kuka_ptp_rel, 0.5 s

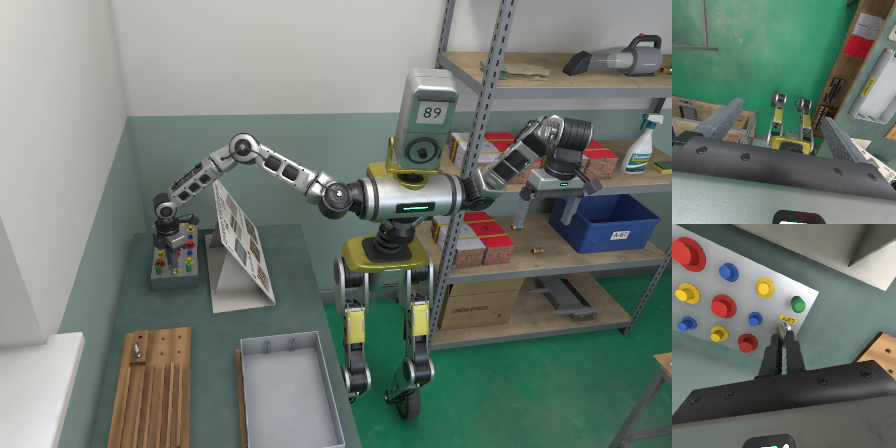R joints 51 129 -112 72 139 -54 155, -57 -705 96, 0 0 -100, 81 58 0, 8. L joints 152 13 -135 55 -30 110 -152, 437 160 518, 0 0 -100, 0 -100 0, 110. Torso joints 404. Base. Camera 1256 -537 1109, -80 21 -56, 21 97 7

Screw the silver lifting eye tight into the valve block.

R: PTP_REL {A1 1.15, A2 0.27, A3 0.31, A4 0.04, A5 -1.66, A6 -0.55, A7 -5.37}
R: GRIP(43.6)
L: PTP_REL {A1 -0.03, A2 -0.04, A3 0.00, A4 -0.06, A5 0.00, A6 0.02, A7 0.00}
